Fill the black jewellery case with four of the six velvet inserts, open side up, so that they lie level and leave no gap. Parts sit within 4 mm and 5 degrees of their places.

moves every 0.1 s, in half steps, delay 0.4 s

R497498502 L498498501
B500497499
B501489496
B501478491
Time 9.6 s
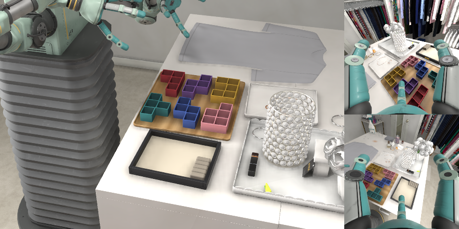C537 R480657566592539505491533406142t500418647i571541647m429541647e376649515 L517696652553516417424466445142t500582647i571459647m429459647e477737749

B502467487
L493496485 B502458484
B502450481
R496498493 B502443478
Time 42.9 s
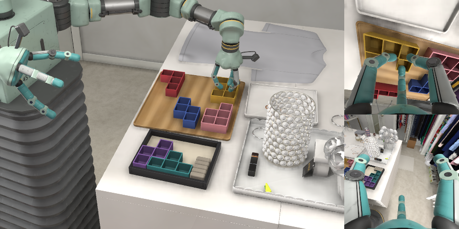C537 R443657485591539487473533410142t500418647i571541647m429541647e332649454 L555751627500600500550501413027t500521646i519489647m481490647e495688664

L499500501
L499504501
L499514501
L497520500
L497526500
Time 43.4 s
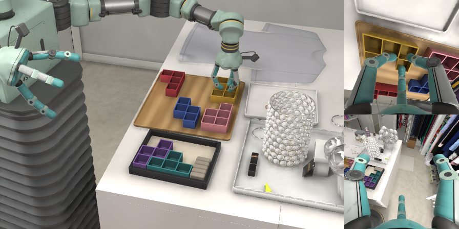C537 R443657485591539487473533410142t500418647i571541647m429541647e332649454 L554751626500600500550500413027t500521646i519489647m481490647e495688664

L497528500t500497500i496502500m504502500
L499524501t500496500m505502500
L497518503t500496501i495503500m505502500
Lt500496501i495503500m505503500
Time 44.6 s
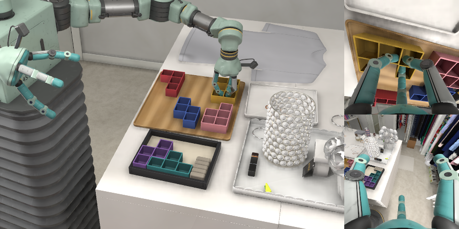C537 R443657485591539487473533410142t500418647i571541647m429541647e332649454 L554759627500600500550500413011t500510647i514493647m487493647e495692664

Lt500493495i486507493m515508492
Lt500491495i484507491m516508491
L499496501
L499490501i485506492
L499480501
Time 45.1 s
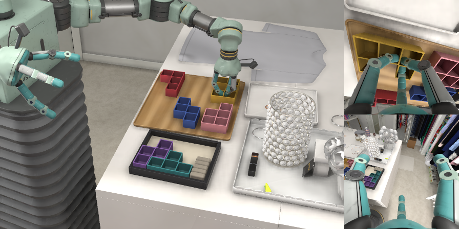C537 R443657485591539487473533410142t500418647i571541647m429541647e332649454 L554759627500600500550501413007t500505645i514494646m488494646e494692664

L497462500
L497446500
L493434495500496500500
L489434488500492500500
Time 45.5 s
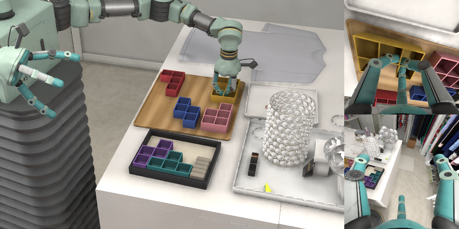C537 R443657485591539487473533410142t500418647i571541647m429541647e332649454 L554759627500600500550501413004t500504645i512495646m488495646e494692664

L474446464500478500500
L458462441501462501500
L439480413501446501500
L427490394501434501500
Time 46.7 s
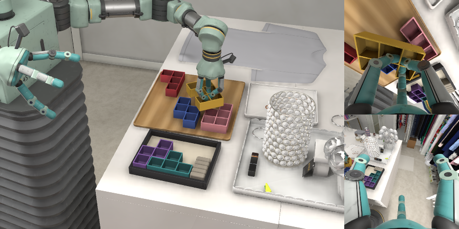C537 R443658485591539487473533410142t500418647i571541647m429541647e332649454 L535744597498600501592502461004t500504645i512495646m488495646e497689656

L429504395504432502500
L439510413503442503500e497518415
L458514441501460501500t500493496i485505493m516506491e495516443
L474514467500476500500
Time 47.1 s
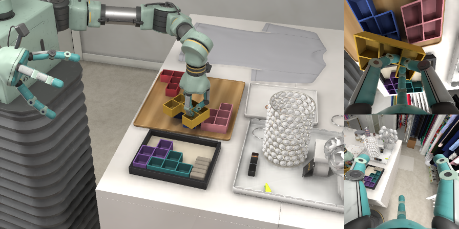C537 R443657485591539487473533410142t500418647i571541647m429541647e332649455 L520744576497600501600503506004t500504645i512495646m488495646e500694641

L489510488
hold
hold
hold
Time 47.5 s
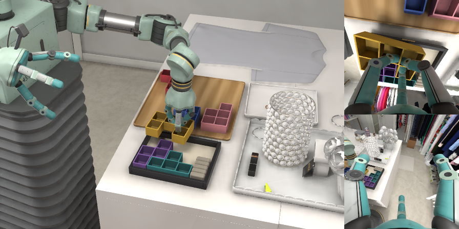C537 R443658484591539487473534410142t500418647i571541647m429541647e332649455 L510745560495600502592504539004t500504645i512495646m488495646e499697627

hold
hold
L498498504
hold
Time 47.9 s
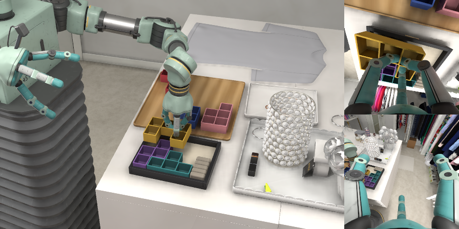C537 R443657485591539487473533410142t500418647i571541647m429541647e332649455 L508747557495600502589503545004t500504645i512495646m489495646e499699625

L498498507
hold
hold
hold
L499500501497498503500
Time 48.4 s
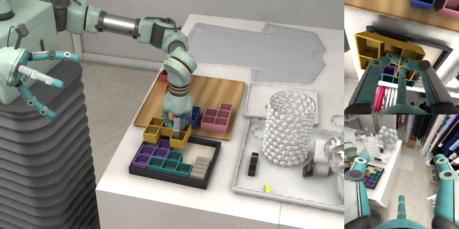C537 R443658484591539487473534410142t500418647i571541647m429541647e332649455 L508747557495600502589504545004t500504645i512495646m489495646e499699625

L499502501493496504500
L497508503
L498510504
L498512504499498501500
L499512501t500494496i484504491
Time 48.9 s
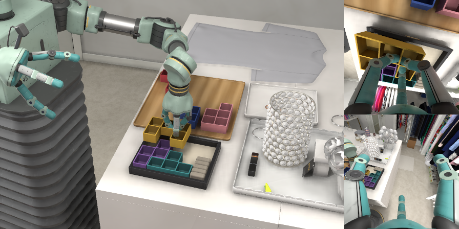C537 R443658484591539487473534410142t500418647i571541647m429541647e332649455 L508748557495600501589504545004t500504645i512495646m489495646e499699625

L499510501
L499508501
L498506504
L498504504
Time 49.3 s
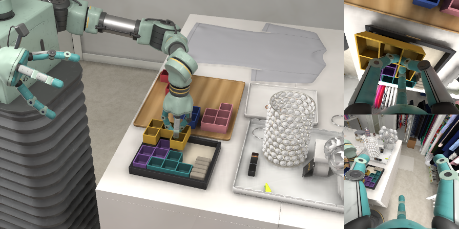C537 R443657484591539487473534410142t500418647i571541647m429541647e332649455 L508749557493600499588506546004t500504645i512495646m489495646e499701627

hold
hold
hold
L499498501499502499500
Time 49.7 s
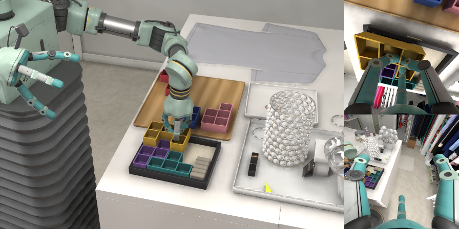C537 R443658484591539487473534410142t500418647i571541647m429541647e332649455 L508751557493600498588507547004t500504644i512495646m489495646e498703627

L499500499497502500500
L499500499496502498500
L499500499
L499504501i485504492m517505490
L499508501
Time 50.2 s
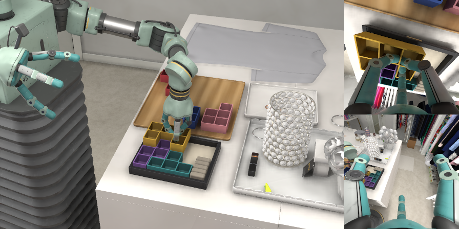C537 R443658484591539487473534410142t500418647i571541647m429541647e332649455 L508752557493600498588507546004t500504644i512495646m489495646e498703627

L497512503
L497512503
L498514504
L498516504
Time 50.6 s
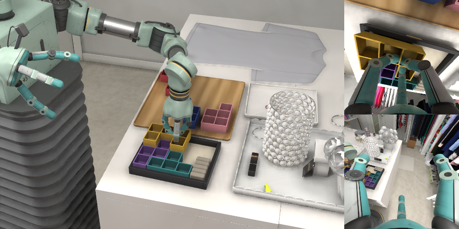C537 R443658484591539487473534410142t500418647i571541647m429541647e332649455 L508753557494600497589507546004t500504644i512495646m489495646e498704627

L497516505
L497512505
L498508504
L498504504t499495498
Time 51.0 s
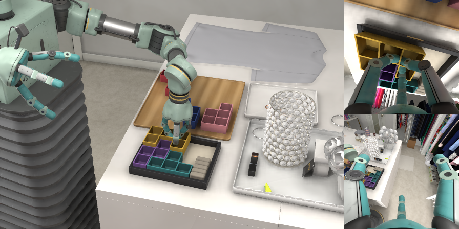C537 R443658484591539487473534410142t500418647i571541647m429541647e332649455 L508756557494600497589507546004t500504644i512495646m489495646e498706627

hold
hold
hold
Lt500497498i492502496m509503496
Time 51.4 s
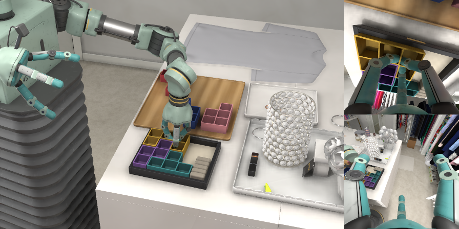C537 R443658484591539487473534410142t500418647i571541647m429541647e332649455 L508758557494600497589507546004t500504644i512495646m489495646e497707628

Lt500500499i499500500m501500500
L500498503t500502500i501499500m499499500
Lt500503500i502499500m498499500
Lt500504500i503498499m497498499
Lt500512501i507495500m493495500
Lt500513501i509493500m492493500
Lt500510501i506495501m495496501
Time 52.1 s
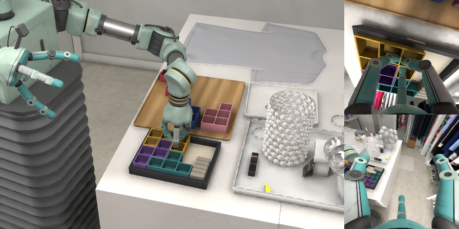C537 R443658484591539487473534410142t500418647i571541647m429541647e332649455 L508758557494600497589507546007t500505645i513494646m487495646e497708628

Lt500505501i500499501m500499501
Li497501501
L498494504m502501500
L500488503
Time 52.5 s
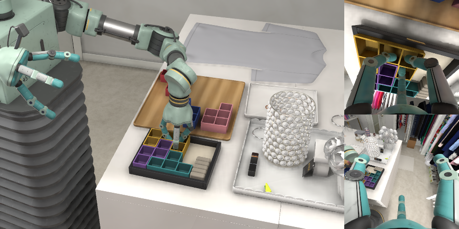C537 R443658484591539487473534410142t500418647i571541647m429541647e332649455 L508759557494600497589507546027t500518646i521489646m480489646e497708628

L501474504
L500456503
L500440506497498497500
L502434509492498491500
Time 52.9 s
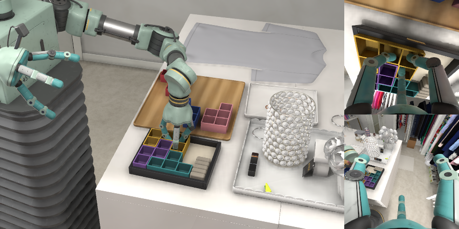C537 R443658484591539487473534410142t500418647i571541647m429541647e332649455 L508759557494600497589507546028t500521646i520489647m481489647e497708628

L516440521486498481500
L532456539479498468500e501488571
L550474557477496456500e496496595
L569488572479496452500e490494610
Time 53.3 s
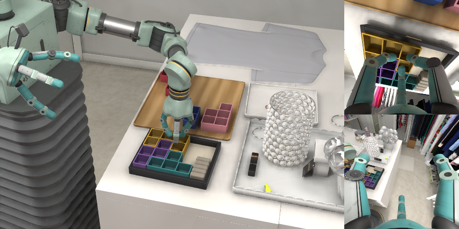C537 R443658484591539487473534410142t500418647i571541647m429541647e332649455 L508751557495600496588506546027t500521646i519489647m481489647e498704628

L580496581487496461500e488490601
L588498585497496473500
L591498585508494491500
L593500584516494510500
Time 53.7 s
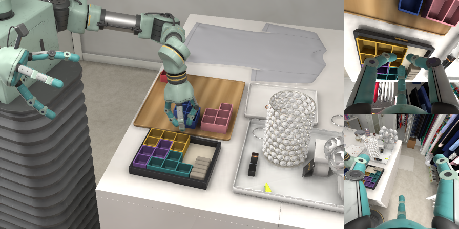C537 R443657484591539487473534410142t500418647i571541647m429541647e332649454 L515744563515598485588494548027t500521646i519489647m481489647e499701639

L589508576521496527500
L578518567523496541500
L561526550520498541500
L538528533515498535500
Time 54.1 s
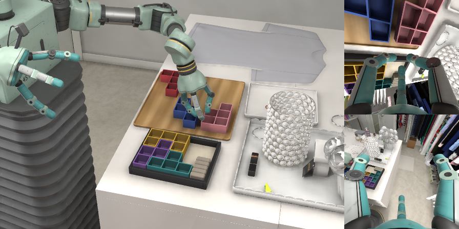C537 R443657485591539487473533410142t500418647i571541647m429541647e332649454 L531744578529594485585482550027t500521646i519489647m481489647e497699654

L519526518509500522500
L505518509
L500508503503500503500
L497502503
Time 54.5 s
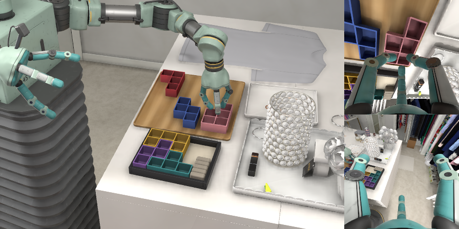C537 R443658485591539487473533410142t500418647i571541647m429541647e332649455 L543748589507600497586495550027t500521646i519489647m481489647e498693650

hold
hold
hold
hold
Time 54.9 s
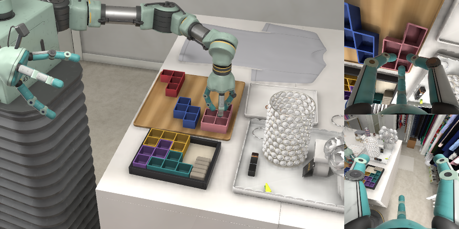C537 R443658484591539487473533410142t500418647i571541647m429541647e332649455 L545751590500600500587500550027t500521646i519489647m481489647e499693645

L499500501
L499504501
L499514501
L499522501
L499528501
L497528503t500496500i496502500m504502500
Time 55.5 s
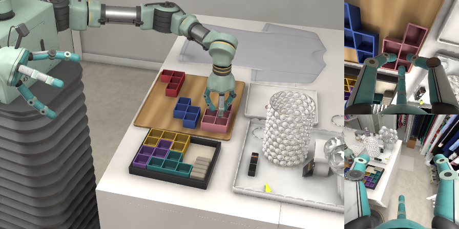C537 R443657485591539487473534410142t500418647i571541647m429541647e332649455 L545752590500600500587500550027t500521646i519489647m481489647e499693645

L497524503i495503500m505502500
L497516503t500495500i495503500m505503500
L496508501t500495500i495503500m505503500
L493504498t500495500i495503499m505503499
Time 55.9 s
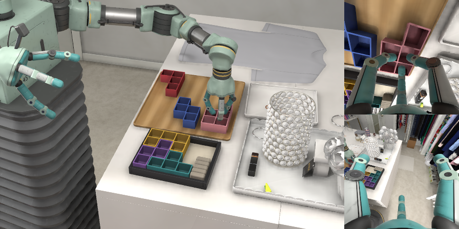C537 R443657485591539487473533410142t500418647i571541647m429541647e332649455 L545756590500600500586500550027t500521646i519489647m481489647e499695644

L493500498t500495500i495503499m500500499
L493498498t500495500i499501499
Lt500495500
Lt500495500m500499500
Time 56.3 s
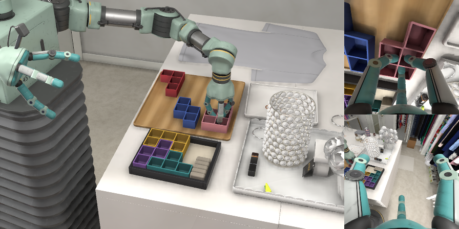C537 R443657485591539487473533410142t500418647i571541647m429541647e332649455 L545759590500600500586500550016t500515646i514492647m486492647e499697644

Lt500495500
Lt500498498i495502498m504502498
Lt500496496i491505495m509505496
Li490506495
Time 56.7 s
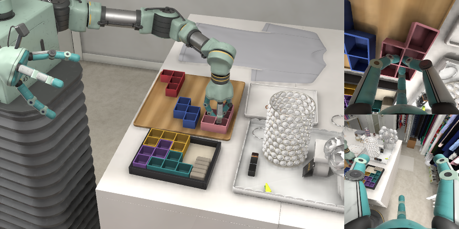C537 R443657485591539487473533410142t500418647i571541647m429541647e332649455 L544759590500600500587500550010t500509647i512494647m486493646e499698644

Lt500495497i490506495m509504496
L499496501i490505495
L499490501t500494497m509503496
L499480501i489505494
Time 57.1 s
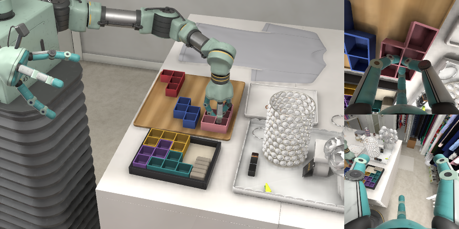C537 R443657485591539487473533410142t500418647i571541647m429541647e332649455 L544759590500600500587500550005t500506645i511494646m488494646e499698644

L496464501m509503495
L496448501i489506493m510503495
L497436500500504500500t500494497i488506493
L497434497499510501500t500493496i487507492m511504494
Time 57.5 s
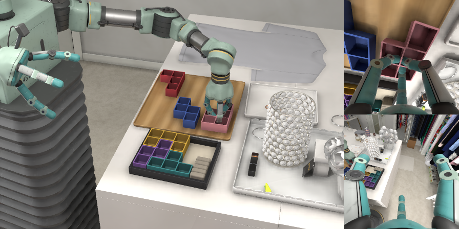C537 R443657485591539487473533410142t500418647i571541647m429541647e332649455 L544759590500600500586500550004t500506645i510495646m488494645e499697644

L494446490499528501500t500492496i486507492m512505494
L488462481499548501500
L483480469499570499500
L481488463499586499500
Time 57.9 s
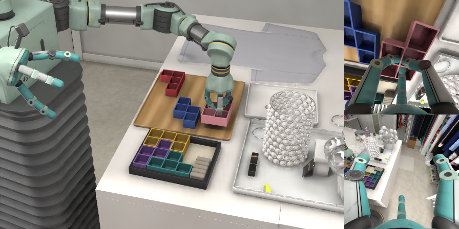C537 R443657485591539487473533410142t500418647i571541647m429541647e332649455 L544752590500600500587500550004t500505645i510495646m488494645e499693645

L480494459499596499500i486508491
L479496458497600500500
L479498458497600500500
L479498458497600500500
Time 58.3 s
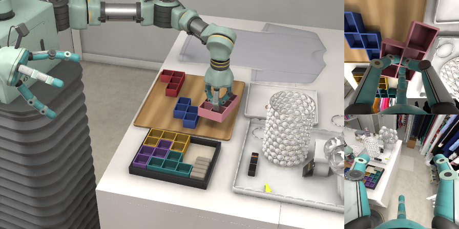C537 R443657485591539487473533410142t500418647i571541647m429541647e332649455 L542744586500600499598500521004t500505645i510495646m489494645e500688643

L477496459499598499500
L479496458497600497500
L479496458497600497500
L479498458497600500500e498498464
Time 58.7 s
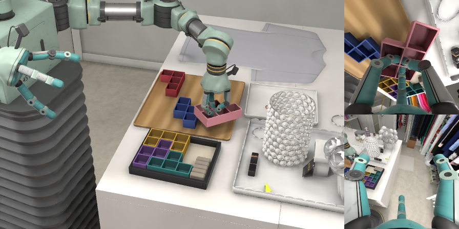C537 R443658484591539487473534410142t500418647i571541647m429541647e332649455 L539744578499600499593500463004t500505645i510495646m489494645e501685639

L479496458499600499500m512504493
L478498460499600499500
L480496459497600497500
L480496459496600498500
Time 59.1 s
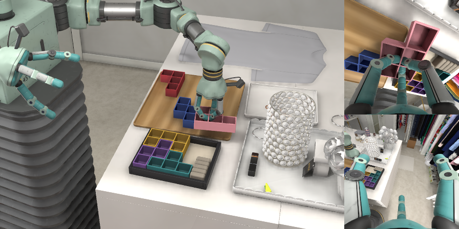C537 R443658484591539487473534410142t500418647i571541647m429541647e332649455 L536744571500600498562499421004t500505645i510495646m489494645e501683634

L479496458496600498500
L480498459497598497500
L479498458497598497500
L478500460497596497500
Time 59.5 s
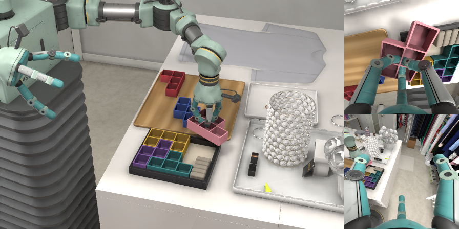C537 R443658484591539487473534410142t500418647i571541647m429541647e332649454 L532744563499600498499498400004t500505645i510495646m489494645e501681628

L479504465497588497500
L485510471497574497500
L490512482497550497500
L494512490499530499500
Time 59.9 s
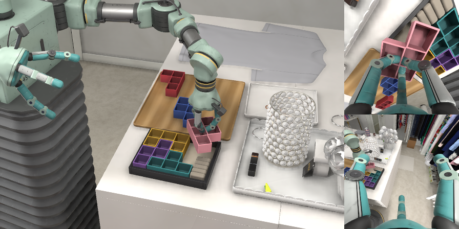C537 R443658484591539487473534410142t500418647i571541647m429541647e332649454 L529744556499600497450497414004t500505645i510495646m489494645e500679622

L496510498t501493496i486509490m512503494
hold
hold
hold
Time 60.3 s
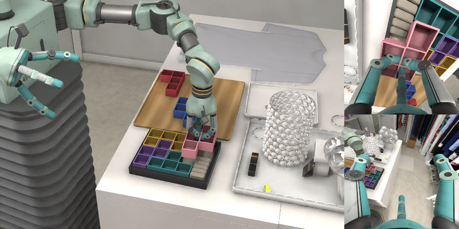C537 R443658484591539487473534410142t500418647i571541647m429541647e332649454 L526746549499600496415497447004t500505645i510495646m489494645e500679617

hold
L498500504497500500500
L500504506496500498500
L500510506
L500512503
L499512501
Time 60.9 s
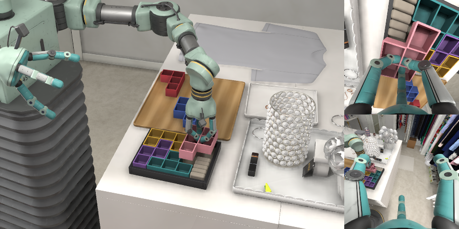C537 R443658484591539487473534410142t500418647i571541647m429541647e332649454 L526748549499600496413497450004t500505645i510496645m489494645e500680616

L499510501
L497510503t501493496i485508490m511504494
L498508504t501494496
L498506504t501494496
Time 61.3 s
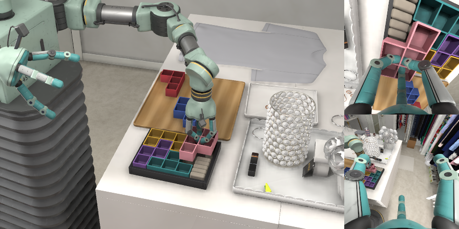C537 R443657484591539487473534410142t500418647i571541647m429541647e332649454 L526749549499600495413497450004t500505645i510496645m489494645e500681618

L498504504t501493496
Lt501493497
Lt501493497
Lt501493496
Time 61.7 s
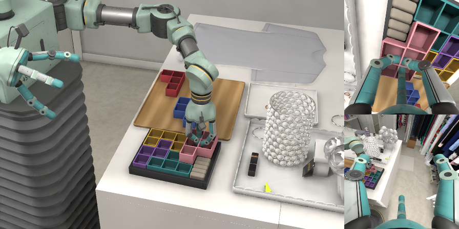C537 R443658484591539487473534410142t500418647i571541647m429541647e332649454 L526752549500600495413497450004t500505645i510496645m489494645e500683617

Lt501493496
Lt501493496
Lt501494497
L499496501t501494497
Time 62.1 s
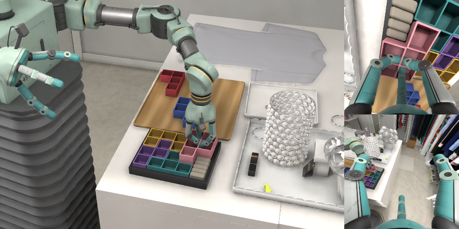C537 R443658484591539487473534410142t500418647i571541647m429541647e332649454 L526753549500600495413497450004t500505645i510496645m489494645e500683617

L497498500503498500500t501494496
Lt501493496i485509490
L496500501503496500500t501493496
L496502501t501494497m511504495
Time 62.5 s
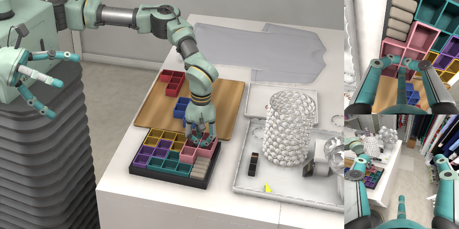C537 R443658484591539487473534410142t500418647i571541647m429541647e332649454 L526753549500600495413497450004t500505645i510496645m489494645e500683617

L496508501t501494497
L497512503t502494497
L497514503t502494497i485508490
L497514500t502494497m511505494
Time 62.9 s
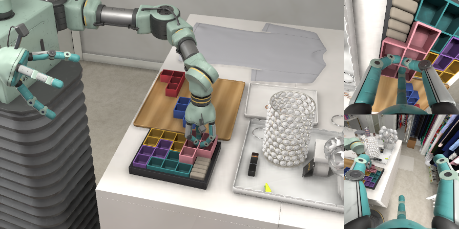C537 R443658484591539487473534410142t500418647i571541647m429541647e332649454 L526753549499600496414498449004t500505645i510496645m489494645e500683616

L497516500t502494497
L497516500t502494497
L500512503t502494497
L500508503t502494497
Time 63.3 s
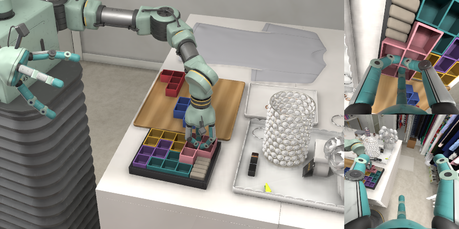C537 R443657485591539487473533410142t500418647i571541647m429541647e332649454 L526755549499600496414498448004t500505645i510495645m489494645e499684616

L500504503t502494497
L497502503t502494497i484509490
Lt502494497
Lt502494496
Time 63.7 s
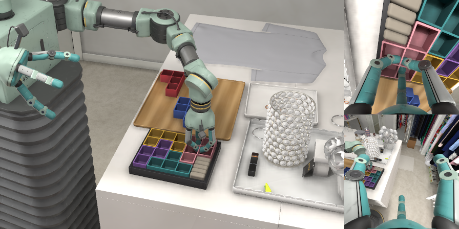C537 R443658484591539487473534410142t500418647i571541647m429541647e332649454 L526758549499600496414498448004t500505645i510496645m489494645e499686615

Lt502494496i485508490
Lt502494496
Lt501495498i488506493m508503496
Lt500498500i496502498m503501499
Lt500501500i501500500m499500500
Lt500502500i502499500m498499500
Lt500504500i502499500m497499500
Lt500505500i503498500m496498500
Lt500512501i508495501m492495501
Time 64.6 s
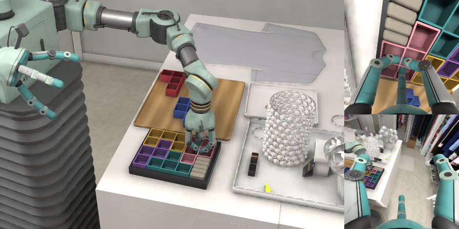C537 R443658484591539487473534410142t500418647i571541647m429541647e332649454 L526759549500600496414498449004t500506645i511496645m489494645e499687615

Lt500511501i507495501m495496501
Li503497501m498498501
hold
Lt500502500
L497494503
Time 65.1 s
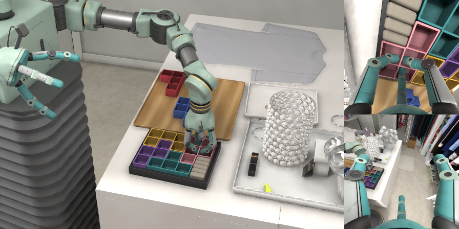C537 R443658484591539487473534410142t500418647i571541647m429541647e332649454 L526759549499600496414498449017t500513645i515493646m484491645e499687615

L496486501
L496472501
L497456503
L497442505499500499500
L495436507496500493500t500504500i504497500m496497500e503470519
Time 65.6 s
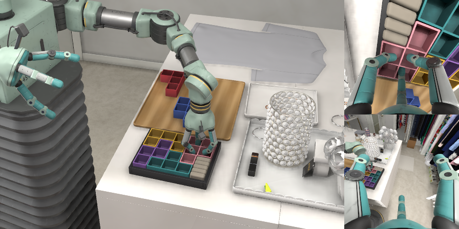C537 R443658484591539487473534410142t500418647i571541647m429541647e332649454 L526759549499600496414498449027t500521646i519490647m481489646e499687615

L489432512490500482500t500513500i511493500m489493500e506472549
L481432517482500471500t500520500i518489500m482490500
L472430525471500459500t500525500i522487500m478487500
L464432529465500448500t500518500i517490500m483490500
